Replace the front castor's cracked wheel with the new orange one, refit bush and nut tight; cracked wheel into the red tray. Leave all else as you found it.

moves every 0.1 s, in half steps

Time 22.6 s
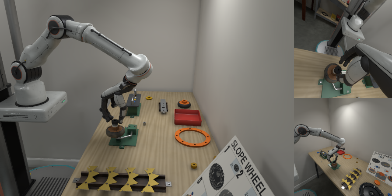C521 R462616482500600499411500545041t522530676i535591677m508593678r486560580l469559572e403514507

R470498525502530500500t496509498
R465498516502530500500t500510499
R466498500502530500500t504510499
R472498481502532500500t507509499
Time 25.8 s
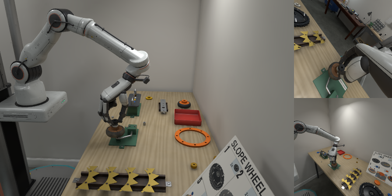C521 R464615477500600501413501451023t523544676i534589678m509589678r486559580l469559573e399506518

R496494504496404500500
R496494504496406500500
R494492505498404500500
R494492505500406498500
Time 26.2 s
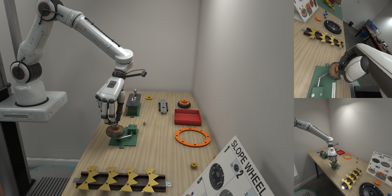C521 R464615477500600500458500409023t523545676i534589678m509589678r486560580l469560572e384495524

R494490505498406498500
R494490505498424498500
R494490503500444498500
R494496503500472498500
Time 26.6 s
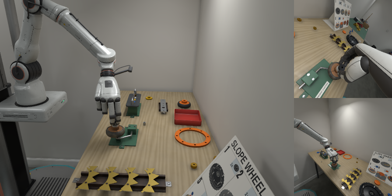C521 R464614478500600500523500403023t521545676i534588678m509589678r486560580l469560572e370488525

hold
hold
hold
R498498500500500500500
hold
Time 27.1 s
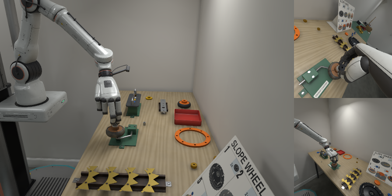C521 R463614478500600500527500404023t521544676i534588678m509589678r486560580l469560572e368487525

R500496498
R500492498
R498484498500502500500
R495476494500504500500
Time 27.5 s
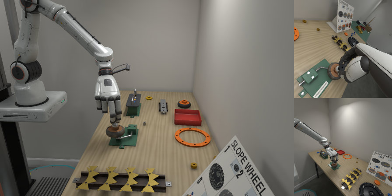C521 R463612478500600500526500403023t521544676i534588678m509589678r486560580l469560572e368487525

R492472485500512500500
R487474471500520500500
R487486457500528500500
R492504445500534500500
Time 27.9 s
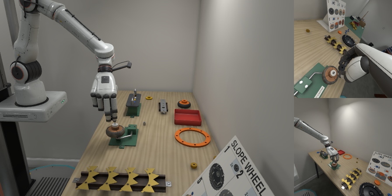C521 R461608471501600500510500400023t521544676i534588678m509589678r486560580l469560572e367487525

R501524438500538500500
R511540436500540500500
R522552439500540500500
R530558445500538500500
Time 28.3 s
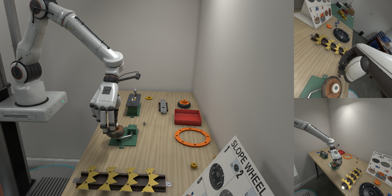C521 R465617457501600501480501402023t521544676i534588678m509589678r486560580l469560572e381494518

R539564448498538500500
R545570449498538500500
R546570455498536500500t502515495m499491496r500501499
R543564465498530498500
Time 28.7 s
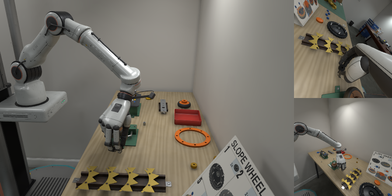C521 R474632447499600500454500411023t521544676i534588678m509589678r486561579l469560572e401510509

R532554477498522498500
R519542486500512498500
R507526493500504498500
R502514498
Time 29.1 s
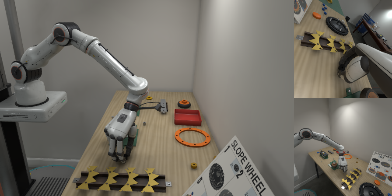C521 R478641444500600500446500416022t521544676i534588678m508589677r486561579l469560572e409522506

R500506500
hold
hold
Rt501508498i499496499m500496499
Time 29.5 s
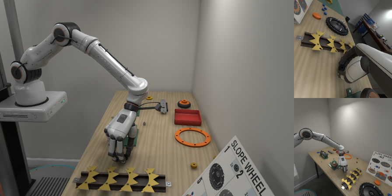C521 R478641444500600500446500416022t521544676i534587678m508589677r486561579l469560572e409522505

R498502500t501500500i500499500m500499500
Rt500499500i500501500m500501500
Rt500499500i500502500m500502500
R498498502t500498500i500503500m500503500
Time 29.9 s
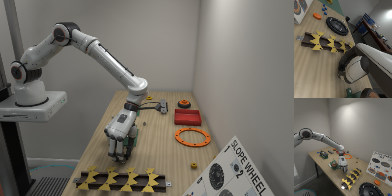C521 R479641444500600500446500416025t520542676i534588678m508590678r486561579l469560572e409522505

R498492502t500497500i500504500m500503500
R496478502t501494500i500508500m500506500r500498505l501497503
R492466503t501496500i500506500l500498504
R483454512r500496506l501497508
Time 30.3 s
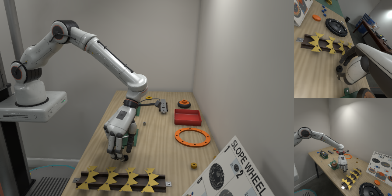C521 R478637444500600500447500415038t521537676i534596678m508596678r486559583l469558575e408519506

R472448521t500500501r500499508l501499505
R459442534m501500500r500499506
R448440546500498500500r500501505l501500502
R448438558500496502500r500500503l500500502
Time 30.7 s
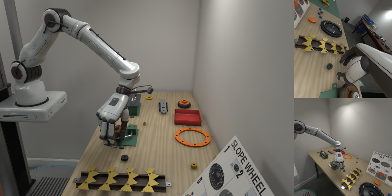C521 R469624452501600500448500415038t521537677i534597678m509597678r486557591l470556581e399508511

R453440565500494502500r500500503l500500502
R464448576500490502500l500500502
R476458581502488502500
R492476577502488502500l501499502
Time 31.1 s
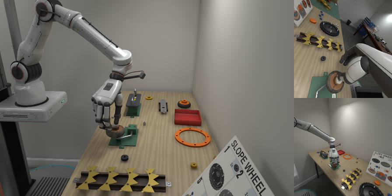C521 R463614466501600499453500412038t521537677i534597678m509597678r486557594l469556583e387497520

R503490566502488502500
R509502545500490502500
R509506527
R503506512502498502500
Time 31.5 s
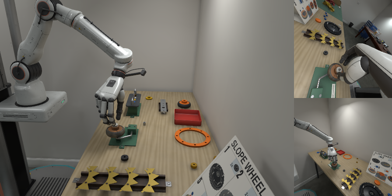C521 R464614477500600499459499409038t521537677i534597678m509597678r486557594l470555585e386495524

hold
hold
hold
hold
R498514502
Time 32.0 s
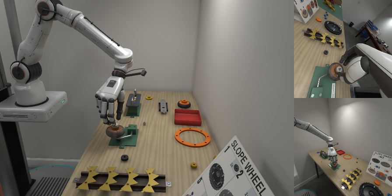C521 R464614477500600500460500409038t521537677i534597678m509597678r486557594l470555585e386496524

R498528504
R496530502
R498522500
R498512500
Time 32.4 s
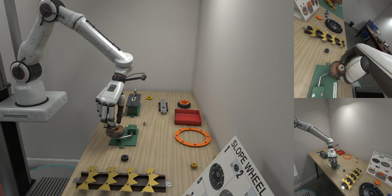C521 R464620477500600500460500409038t521537677i534597678m509597678r486557594l470555585e389497523

R498502500500500498500
hold
hold
R498500500t500503500i500498500m500498500
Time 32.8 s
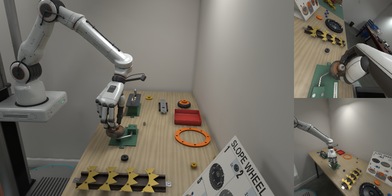C521 R464621477501600500460500409038t521537677i534597678m509597678r486557594l470555585e388497523

Rt500509500i500493500m500492500
Rt500512500i500489500m500488500
Rt500506500i500489500m500489500
Rt501503498i499501499m499500498r500500499l500500499
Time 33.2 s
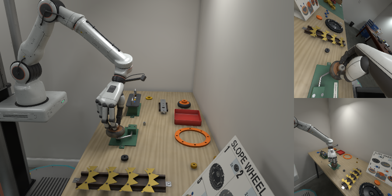C521 R464621477501600500460500409027t521542678i534591679m509591679r486557594l470555585e388497523

Rt501509496i499500498m499499497r500500496l501501497
Rt501514496i499499498m499498497l501501496
Rt501511497i499496499m500496498r500500496l501501496
Ri499494499m500494498r500500496l501501496
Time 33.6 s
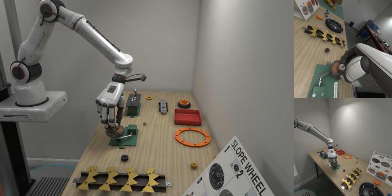C521 R464621478500600500460500409027t522544676i534593678m508592677r486557590l470556581e389497523

Rt500510498r500500496
R498496500r500501496l500501497
R498494500r500501496l500500497
R498490500r500501496l500501497
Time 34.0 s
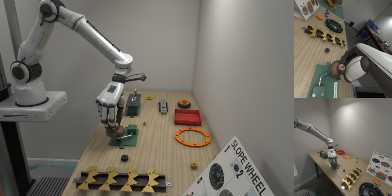C521 R464621478501600500460500409027t522543676i534592678m509592677r486558585l470558576e388497523

R498488500r499501496l500501497
R498486500
R498482500r499502498l500501498
R496470500
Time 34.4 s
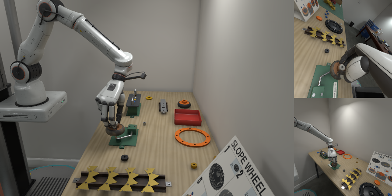C521 R464618478501600500460500408027t522543676i534592678m509592677r486559581l469559573e387496524

R496462500
R498466500t499511497r500502499
R498476500
R498488500
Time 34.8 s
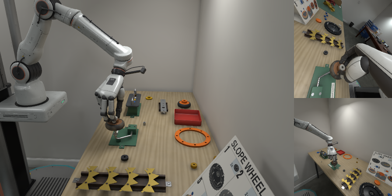C521 R464612478501600500460500409027t521543676i534592678m509592677r486561580l469559572e384495524

R498494500
hold
hold
Rt500508498i499496499m500496499
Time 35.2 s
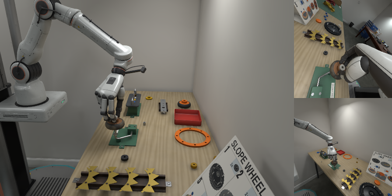C521 R464611478501600500460500409027t521543676i534592678m509592677r486561580l469559572e384494524

Rt500503500i500499500m500499500
Rt500499500i500501500m500501500
Rt500499500i500501500
Rt500498500i500502500m500502500
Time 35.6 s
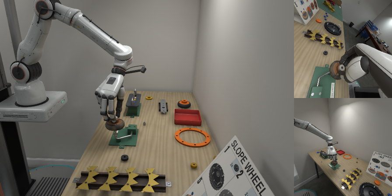C521 R464611478501600500460500409029t521542677i534593678m509593678r486561580l469559572e384494524

Rt500494500i500504500m500504500r500498503l501498503
R498500498i500503500m500503500r500496505l500498505
R498504498r500497509l501496506
R498508500t501499500r500499506l501498507
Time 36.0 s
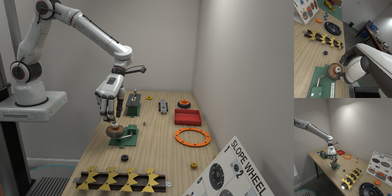C521 R464611478501600500460500409038t521537677i534596678m509596678r486557585l469556577e384495524

R496510500r500500504l501500505
R498508500r500500503l500501504
R498506500r500500503l500500503
Rr500500503
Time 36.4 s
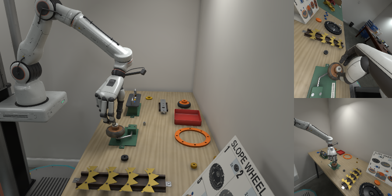C521 R464614478500600500460500409038t521536677i534596678m509596678r486557591l469556583e385495524

Rr500500503
hold
R498498498
hold
hold
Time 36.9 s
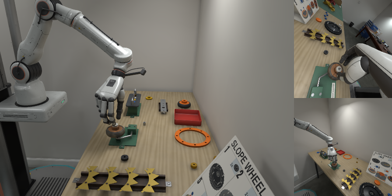C521 R464614477501600500460500409038t521536677i534596678m509596678r486557594l469555584e385495524

hold
R498498498
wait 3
R498508500
R498518500
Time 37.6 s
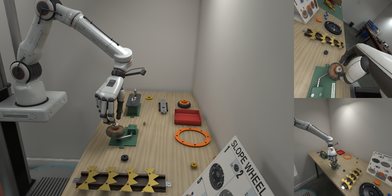C521 R464614477501600500460500408038t521536677i534596678m509596678r486557594l469555584e385495524

R498526500500500502500
R498526500
R498520500
R498512500
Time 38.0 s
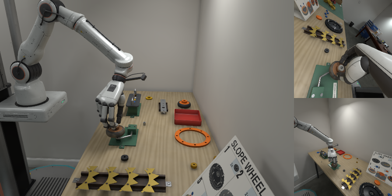C521 R464620477499600500460500408038t521536677i534596678m509596678r486557594l469555584e388497523

R498504500
hold
hold
R498500500t500503500i500497500m500498500
Rt500509500i500492500m500492500
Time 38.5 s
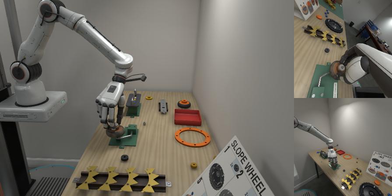C521 R464621477500600500460500408037t521537677i534596678m509596678r486557594l469555584e389497523

Rt500512500i500488500m500488500
Rt500501500i500499500m501500500l501500500
Rt501505498i499499499m500501499r500500498l501500499
Rt501510497i499498498m500499498r500500496l501501496
